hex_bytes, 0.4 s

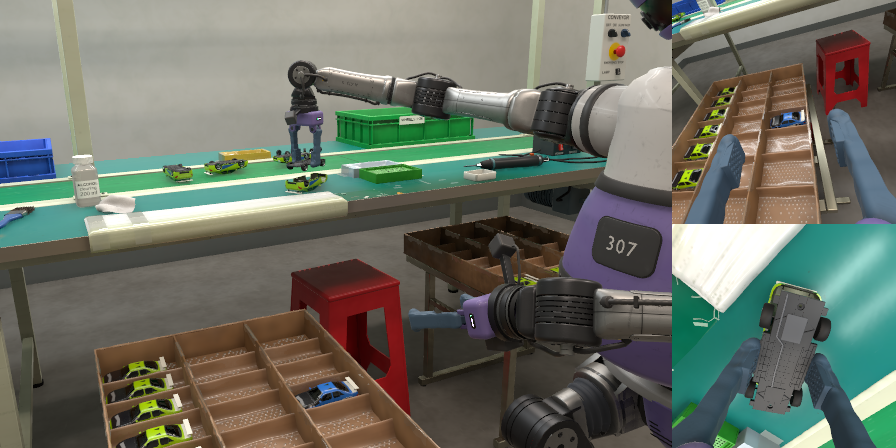R -80 245 1473, 0 100 1, -82 -1 58, 42. L 145 344 755, -49 35 80, 85 0 52, 78. Camera 1074, -1 27 96, 100 2 0

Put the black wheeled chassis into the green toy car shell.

7E680C8F48058007E0B27800801801800800800381
